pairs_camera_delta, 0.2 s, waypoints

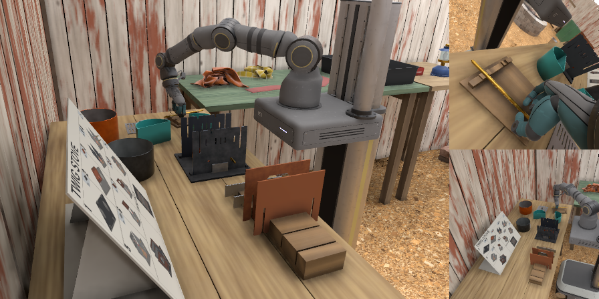R -184 -133 1457, -14 83 54, 55 52 -66, 9, tips 15 24 91, 15 54 92, 5 37 62. Base. Camera 497, 3 -91 -41

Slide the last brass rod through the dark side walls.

position x=+0 y=+0 z=+0 grip=-7 thumb thumb_x=+0 thumb_y=+5 thumb_z=+0 index index_x=+1 index_y=-7 index_z=+0 middle middle_x=+0 middle_y=+0 middle_z=+0 | base forward=+0 left=+0 turn_left=+0.0
